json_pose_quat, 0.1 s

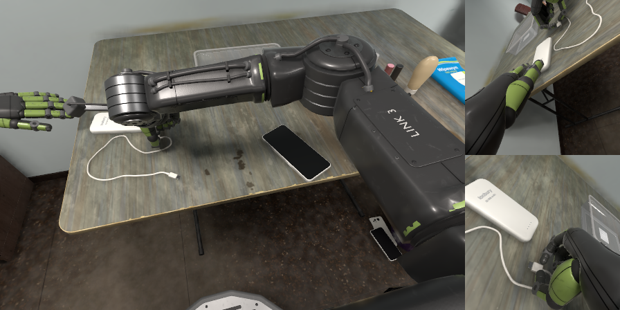R 518 60 752, -1 1 -100, 98 -19 -1, 3, tips 17 32 108, 20 56 110, 6 44 68, -10 41 60, -21 40 54. L 593 338 749, 15 -20 -97, -17 96 -23, 30, tips 56 -104 75, 27 -143 97, 4 -154 102, -18 -145 98, -40 -123 85. Camera 96 -15 1191, 60 -14 -79, -23 -97 0
{"right": {"position": [0.518, 0.060, 0.752], "rotation": [0.007, -0.771, -0.637, 0.003], "gripper": 0.003, "thumb": [0.017, 0.032, 0.108], "index": [0.020, 0.056, 0.110], "middle": [0.006, 0.044, 0.068], "ring": [-0.010, 0.041, 0.060], "little": [-0.021, 0.040, 0.054]}, "left": {"position": [0.593, 0.338, 0.749], "rotation": [0.064, -0.094, 0.988, -0.109], "gripper": 0.030, "thumb": [0.056, -0.104, 0.075], "index": [0.027, -0.143, 0.097], "middle": [0.004, -0.154, 0.102], "ring": [-0.018, -0.145, 0.098], "little": [-0.040, -0.123, 0.085]}}

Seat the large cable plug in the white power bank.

{"right": {"position": [0.543, 0.052, 0.752], "rotation": [0.000, -0.771, -0.637, -0.003], "gripper": 0.000, "thumb": [0.018, 0.045, 0.100], "index": [0.022, 0.040, 0.098]}, "left": {"position": [0.595, 0.338, 0.736], "rotation": [0.062, -0.091, 0.988, -0.109], "middle": [0.005, -0.153, 0.102], "ring": [-0.018, -0.145, 0.097]}}
